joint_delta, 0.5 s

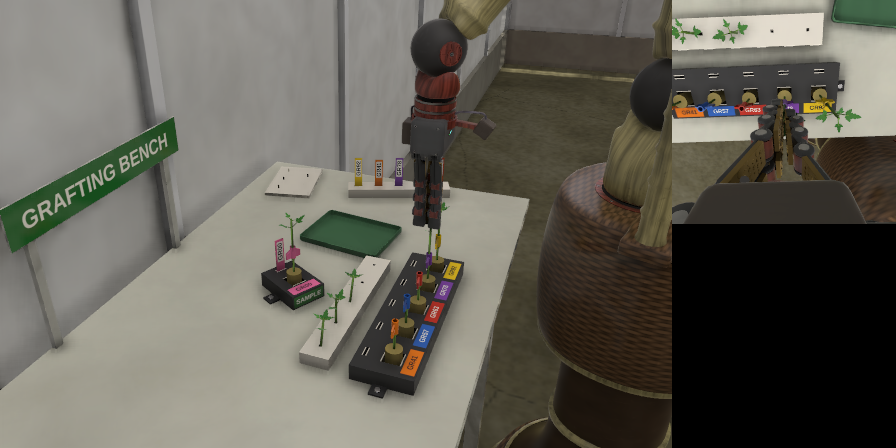R joints -57 -3 34 106 0 43 40, 276 387 169, 0 1 -100, 30 -95 -1, 1. Torso joints 247. Base. Camera -208 1210 669, 56 -68 -48, -77 -63 -1

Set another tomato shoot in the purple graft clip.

R501505504499500494499515 B500500500
